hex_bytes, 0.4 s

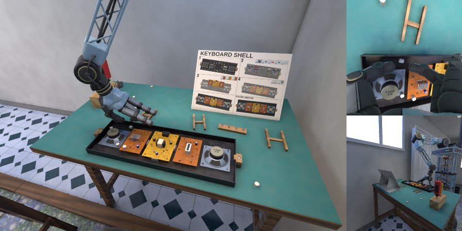R -218 473 604, 29 95 14, 93 -24 -27, 31, tips 0 -34 158, 30 120 161, 0 20 160, -30 125 157. Base. Camera 523, -2 60 80, 100 4 0

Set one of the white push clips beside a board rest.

7E07DD88D7D4802865DEC8008558018008008008007EE800800800800800800800
